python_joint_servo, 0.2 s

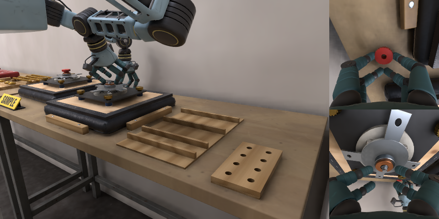R joints 56 28 -88 125 32 -93 -7, 378 -18 103, 43 8 -90, -18 98 0, 38, tips 19 -27 112, 19 27 111, -19 27 111, -19 -26 111. L joints 76 12 -106 44 -86 67 -157, 589 139 19, 0 0 -100, -98 17 0, 31, tips 18 23 130, 19 -24 131, -19 -7 126, -19 6 126. Torso joints 740. Base. Camera -182 -669 255, 76 58 -30, 60 -80 -3
right.servo_j([0.982, 0.491, -1.530, 2.187, 0.555, -1.617, -0.127])
right.gripper.move(0.038)
right.move_thumb(0.019, -0.027, 0.112)
right.move_index(0.019, 0.027, 0.111)
right.move_middle(-0.019, 0.027, 0.111)
right.move_ring(-0.019, -0.026, 0.111)
left.servo_j([1.334, 0.209, -1.854, 0.761, -1.496, 1.173, -2.744])
left.gripper.move(0.031)
left.move_thumb(0.018, 0.023, 0.130)
left.move_index(0.019, -0.024, 0.131)
left.move_middle(-0.019, -0.007, 0.126)
left.move_ring(-0.019, 0.006, 0.126)
torso.move(0.740)
base.move(0.000, 0.000, 0.000)

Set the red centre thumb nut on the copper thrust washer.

right.servo_j([0.981, 0.492, -1.531, 2.188, 0.553, -1.616, -0.127])
right.move_thumb(0.019, -0.027, 0.111)
right.move_index(0.019, 0.028, 0.111)
left.servo_j([1.408, 0.289, -1.851, 0.942, -1.498, 1.212, -2.589])
left.gripper.move(0.017)
left.move_thumb(0.018, 0.010, 0.127)
left.move_index(0.019, -0.003, 0.124)
left.move_middle(-0.019, -0.005, 0.125)
left.move_ring(-0.019, 0.003, 0.125)
